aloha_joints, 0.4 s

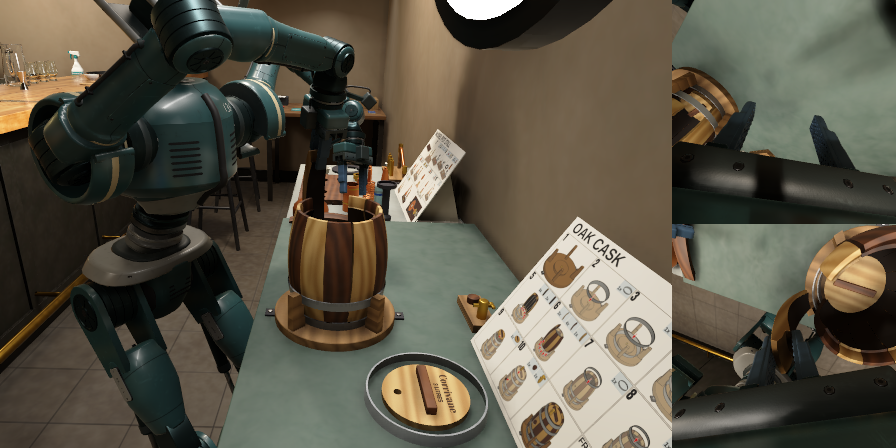R joints 127 -4 -100 88 -38 74 24, 291 137 305, -23 15 -96, 82 -51 -27, 20. L joints 35 134 -65 130 137 -44 -36, 232 420 160, 23 -33 -92, 30 92 -26, 66. Torso joints 378. Base. Camera 784 -668 531, -45 82 -36, 87 50 4
[0.608, 2.342, -1.142, 2.275, 2.389, -0.760, -0.635, 0.60, 2.218, -0.064, -1.737, 1.530, -0.659, 1.300, 0.422, 0.18, 0.378, 0.000, 0.000, 0.000]

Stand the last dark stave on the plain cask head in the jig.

[0.285, 2.531, -1.251, 2.411, 2.093, -0.430, -0.092, 0.60, 2.218, -0.057, -1.734, 1.538, -0.662, 1.317, 0.398, 0.00, 0.379, 0.000, 0.000, 0.000]
